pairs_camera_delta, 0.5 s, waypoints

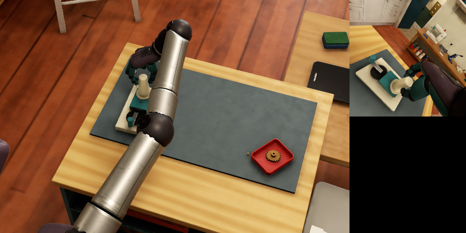R -102 -118 1882, 0 60 80, -100 -4 3, 29, tips 15 25 125, 24 68 126, 6 70 126, -10 40 66, -22 39 60. Base. Camera 1555, 0 -60 -80

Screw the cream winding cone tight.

position x=-1 y=+2 z=-1 rotation rx=-0.5 ry=-3.6 rz=-4.8 grip=-21 thumb thumb_x=+2 thumb_y=+30 thumb_z=-11 index index_x=-2 index_y=-15 index_z=-4 middle middle_x=-1 middle_y=-15 middle_z=-6 ring ring_x=+0 ring_y=+0 ring_z=-3 little little_x=+1 little_y=+0 little_z=-3 | base forward=+0 left=+0 turn_left=+0.0
